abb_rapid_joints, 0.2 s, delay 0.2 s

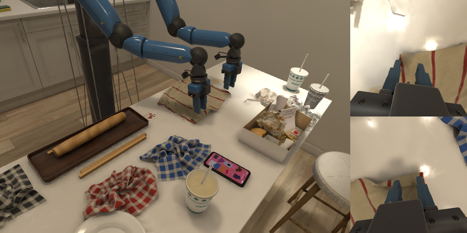R joints -27 35 58 -6 -80 26, 632 35 986, 24 1 -97, 1 -100 0, 32. L joints 11 26 73 1 -93 -20, 607 313 982, 11 0 -99, -16 -99 -2, 32. Torso joints 838. Base. Camera 1043 -650 1560, -49 61 -63, 73 67 9
T_ROB_R: MoveAbsJ [-26.5,34.7,58.2,-5.9,-80.1,26.1], vmax, fine, tool0;
T_ROB_R: g_MoveTo 32.2;
T_ROB_L: MoveAbsJ [11.0,25.7,73.3,1.3,-92.7,-20.2], vmax, fine, tool0;
T_ROB_L: g_MoveTo 32.4;
Set_torso [837.6];
Set_base [0.0,0.0,0.0];

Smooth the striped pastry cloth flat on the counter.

T_ROB_R: MoveAbsJ [-26.3,35.9,55.9,-6.4,-79.2,27.0], vmax, fine, tool0;
T_ROB_L: MoveAbsJ [11.0,25.6,73.2,1.3,-92.8,-19.0], vmax, fine, tool0;
Set_base [0.0,0.2,0.0];
